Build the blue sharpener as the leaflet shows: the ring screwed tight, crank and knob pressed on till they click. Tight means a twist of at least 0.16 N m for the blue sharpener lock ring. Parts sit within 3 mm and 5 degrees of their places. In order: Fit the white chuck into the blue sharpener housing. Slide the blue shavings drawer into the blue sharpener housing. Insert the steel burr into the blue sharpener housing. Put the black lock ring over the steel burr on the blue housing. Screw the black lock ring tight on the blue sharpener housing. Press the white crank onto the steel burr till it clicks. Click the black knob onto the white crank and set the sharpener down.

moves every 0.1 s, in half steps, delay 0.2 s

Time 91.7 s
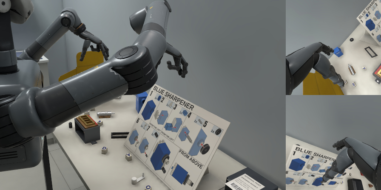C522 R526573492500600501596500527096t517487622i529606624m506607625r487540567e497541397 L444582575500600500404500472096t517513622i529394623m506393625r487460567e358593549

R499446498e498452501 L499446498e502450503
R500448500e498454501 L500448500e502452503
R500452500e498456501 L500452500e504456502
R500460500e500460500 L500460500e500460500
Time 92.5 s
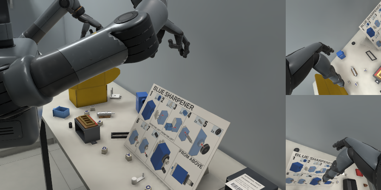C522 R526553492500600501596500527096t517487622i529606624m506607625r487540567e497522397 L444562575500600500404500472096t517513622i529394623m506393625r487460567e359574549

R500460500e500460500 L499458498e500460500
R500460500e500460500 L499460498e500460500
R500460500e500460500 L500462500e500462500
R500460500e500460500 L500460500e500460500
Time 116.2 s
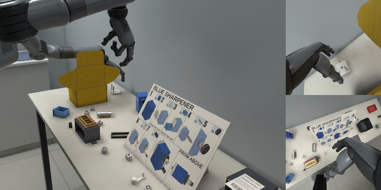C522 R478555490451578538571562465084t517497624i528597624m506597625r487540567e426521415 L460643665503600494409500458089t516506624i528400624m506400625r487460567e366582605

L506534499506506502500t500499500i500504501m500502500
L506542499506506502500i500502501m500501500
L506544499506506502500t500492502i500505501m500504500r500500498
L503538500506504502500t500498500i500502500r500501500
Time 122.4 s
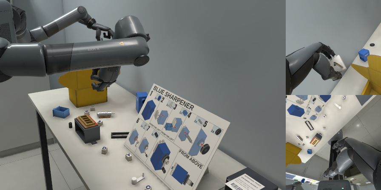C522 R466566467439517577492596473084t517497624i528597624m506597625r487540567e417540397 L450577650530593479405530498061t517494624i527416625m506415625r486458556e347572611

R486516492505512529500 L497442394492532484500t501478498r500499500
R486516495505512529500 L500452389491534485500e503516490
R487516497504512531500 L501458384491534485500e506516489
R487514500504512531500 L501466382491534485500e510522487
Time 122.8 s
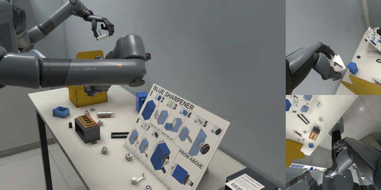C522 R463569465445501583468592478084t517497624i528597624m506597625r487540567e415546396 L449563627534588467411542519061t517494624i527416625m506415625r486457556e347575609

R486514502504512531500 L502474380491532485500e514524485
R485514503504512531500 L503480378491534485500e517526485
R485514506504512531500 L503486378491534485500e521526483
R487516507504510531500 L505490377488534486500e524526483
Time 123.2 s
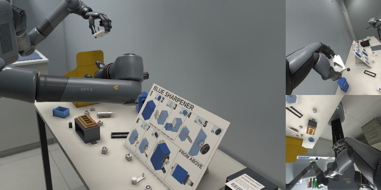C522 R460571466455486588446583485084t517497624i528597624m506597625r487540567e412552395 L450556601534583455423552537061t517494624i527416625m506415625r486457556e349580606

R487516510504510531500 L505496377488534486500
R486514512504510531500 L505502380488534486500
R486514515503510532500 L505506380488532486500
R488514516503508532500 L505510380488532486500
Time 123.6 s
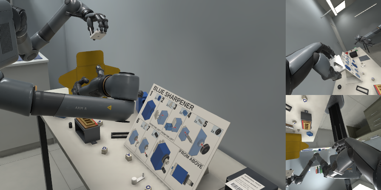C522 R457574468467474591427568492084t517497624i528597624m506597625r487540567e409558395 L450554573529576441441562551061t517494624i527416625m506415625r486457556e354585602

R486514517504508531500 L505516380488534486500
R487512520504508531500 L505522380485534486500
R486514522503508532500 L505526380484532485500
R487514523503508532500 L505530382484532485500e539528462
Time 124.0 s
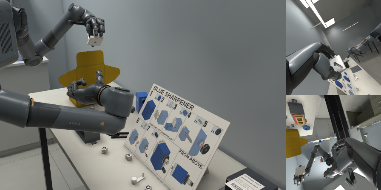C522 R455577471480466592412548499084t517497624i528597624m506597625r487540567e406564395 L451556546520567429462572558061t517494624i527416625m506415625r486457556e362592596

R489512524504508531500 L506536385483532486500e542526459
R488512529505506532500 L506544385480532487500e542528449
R487512533505506532500 L506550388480530487500e543530442
R490510533503506528500 L506552401481528488500
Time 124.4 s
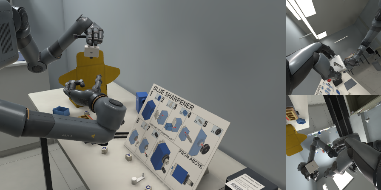C522 R453580477495460592403525505084t517497624i528597624m506597625r487540567e403570395 L452563520507556417485582555061t517494624i527416625m506415625r486457556e372598587

R491510528503504525500 L505550415485524491500
R493508522502502520500 L502538438488518493500
R495504516501502511500 L499524462492510497500
R497502508501502506500 L499512482496504499500
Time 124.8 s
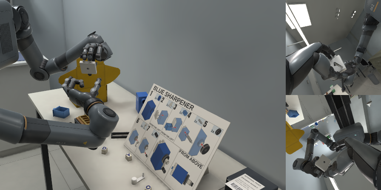C522 R451582483507458590400504509084t517497624i528597624m506597625r487540567e400574397 L452574499493544411502590544061t517494624i527416625m506415625r486457556e380602575

R498500503
hold
hold
R500498503
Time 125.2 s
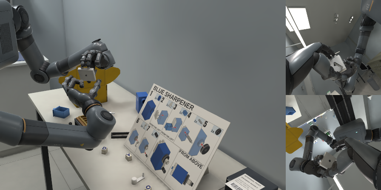C522 R451582485509458590401500510084t517497624i528597624m506597625r487540567e399575397 L452576495491542410504591541061t517494624i527416625m506415625r486457556e380603573

R501494508500502497500t500502500i500496500m500498500
R501490516t500505500i499494500m500496500e506492499
R501490521500502497500i499494500m500496500
R501490521t500504500m500495500
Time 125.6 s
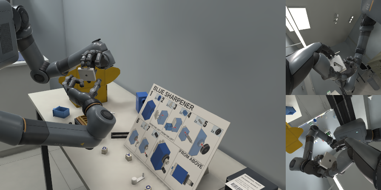C522 R451582486510458590401501511082t517498624i528595624m506596625r487540567e400575397 L452576495491542410504591542061t517494624i527416625m506415625r486457556e380603573

R501490521t500507501i500495501r500500499
R502492517t500501500i500499500m500499500r500500499
R501494508t500508500i500496500m500496499
R500496503t500498500i500502500m500499500r500500501
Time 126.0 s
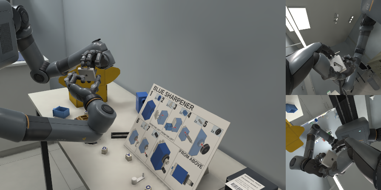C522 R451579491510458590401502511070t517504624i527589625m506591625r487540567e401574399 L452576495491542410504591542061t517494624i527416625m506415625r486457556e380603573

Rt500498500r500500501
R500500500m500502500
Rt500500499i500497500m500497500
Rt500502500m500495500
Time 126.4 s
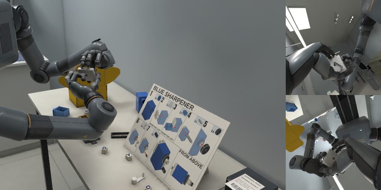C522 R452579492510458590401502512070t517504624i528590625m506590625r487540567e402574399 L452576495491542410504591542061t517494624i527416625m506415625r486457556e380603573

Rt500503500
Rt500504500i500496500m500495500
Ri500496500m500495500
Rt500503500i500496500m500495500
Rt500503500i500496500m500495500
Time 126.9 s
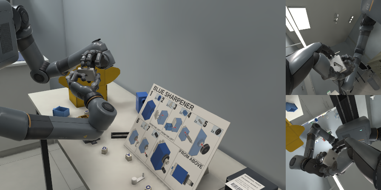C522 R452579492510458590401502512061t517507624i527586625m506584625r487540567e402574399 L452576495491542410504591542061t517494624i527416625m506415625r486457556e380603573

Rt500504500i500496500m500500499
Ri500496500m500501500
Rt499500500i500500499m500499500
Rt500512499i500494499m500492499r500500498
Rt501524496i499488498m500486497r500500497
Rt503533493i499483498m500483496
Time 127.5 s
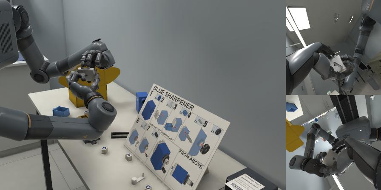C522 R452579492510458590401502512056t517510624i527582625m506582625r487540567e402574399 L452576495491542410504591542061t517494624i527416625m506415625r486457556e380603573

Rr500500497
Rt503533493i498481498m500481496r500500497
Rm500481495
Rr500500497
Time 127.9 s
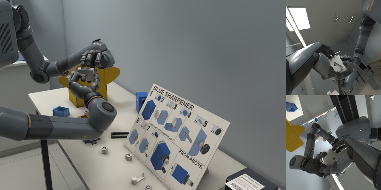C522 R452579492510458590401502512052t517512624i527581624m506581624r487540563e402574399 L452576495491542410504591542061t517494624i527416625m506415625r486457556e380603573

Rr500500497 L500500500t501484500i500508500m500507499
Lt500494500i500503500m500503500
Rt503534492m500482495r500501497 Lt500501500i500499500m500499500
L500500497t500501500i500499500m500499500
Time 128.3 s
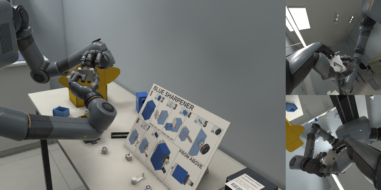C522 R452579492510458590401502512052t517512624i527580625m506580625r487540560e402574399 L452576495491542410504591542062t516494624i527416625m506415625r486457556e380602573

Lt500502500i500498500m500498500
L500500500t500502500i500498500m500498500
Rr500501499 Lt500505500i501493500m500494500r500501502
Lt500508500i501490500m500490500r500501505
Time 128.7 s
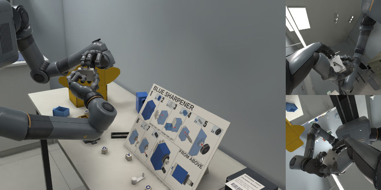C522 R452579492510458590401502512052t516512624i527580625m506580625r487541557e402574399 L452576495491542410504591542066t516496624i527414625m506413625r486457556e380603573

Lt501506500r500501505
L499496507r500501505
L501492518r500501505
L503486532r500501504
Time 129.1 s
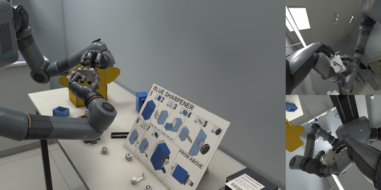C522 R452579492510458590401502512052t516512624i527580625m506580625r486542556e402574399 L452576495491542410504591542083t517504624i528404625m506404625r487458561e380602573

L504478544r500501503
L503470548r500501502
L504462546
L503456535
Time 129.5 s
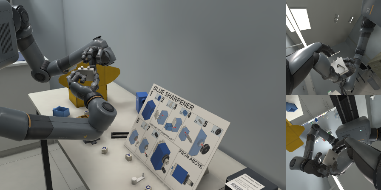C522 R452579492510458590401502512052t516512624i527580625m506580625r486542556e402574399 L453572503491542410504591542084t517504623i528404625m506403625r487459566e381601576

L503450522t500499500
L500456510
L500468503
L500484500
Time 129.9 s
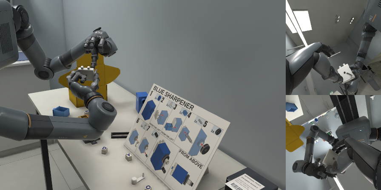C522 R452579492510458590401502512052t516512624i527580625m506580625r486542556e402574399 L454562510491542410504591542083t517503624i528404625m506403625r487460566e384599579

Rt504534492r500501500
hold
hold
B500500505
B500500519
